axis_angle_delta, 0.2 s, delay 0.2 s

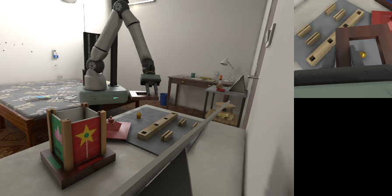R 430 238 141, 73 -18 -66, -24 -97 0, 32. Base. Camera 1138 -149 320, -87 44 -25, 43 90 7

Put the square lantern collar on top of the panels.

position: 6.4 -7.7 2.0; rotation: -0.02 -0.01 -1.00 11.2; gripper: 2.2
base: 0.0 0.0 0.0
